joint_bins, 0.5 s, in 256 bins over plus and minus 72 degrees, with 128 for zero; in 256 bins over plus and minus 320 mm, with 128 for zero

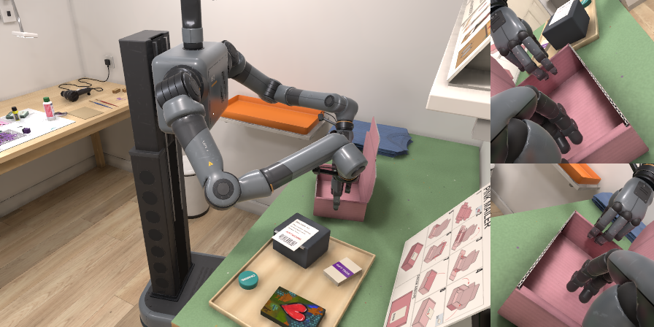R joints 28 33 -25 99 73 -83 -50, 543 -111 76, 0 1 -100, 3 100 1, 66, tips 17 6 123, 28 90 125, 6 88 125, -13 40 66. L joints 33 43 -35 100 80 -73 -47, 544 112 70, 1 0 -100, -4 100 0, 26, tips 17 -24 124, 25 -67 125, 6 -67 124, -13 -41 66. Torso joints 676. Base. Camera 460 -1123 741, -18 86 -49, 98 21 1

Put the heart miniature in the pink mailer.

109 147 152 145 138 122 125 255 128 123 128 128 132 127 128 133 128 128 128 128 103 142 149 159 116 143 188 70 128 128 128 128 128 128 128 128 128 128 128 128 128 128 128 128
